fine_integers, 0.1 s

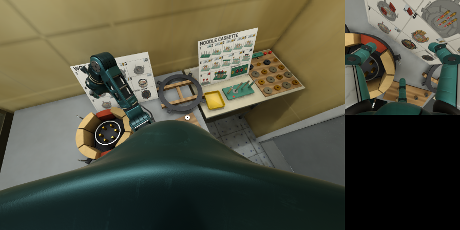R 472 319 210, 26 8 -96, 34 -94 2, 128, tips 0 -72 153, 62 36 153, -63 36 153. Base. Camera 90 -1 752, 41 -1 -91, -2 -100 0
47176,31923,20966,-30350,-5385,-4183,12775,0,-7220,15271,6229,3596,15269,-6270,3620,15282,0,0,0

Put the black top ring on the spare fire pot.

50395,27097,21287,-30205,-4381,-5329,12833,0,-7239,15266,6293,3567,15261,-6253,3595,15284,-2,0,3
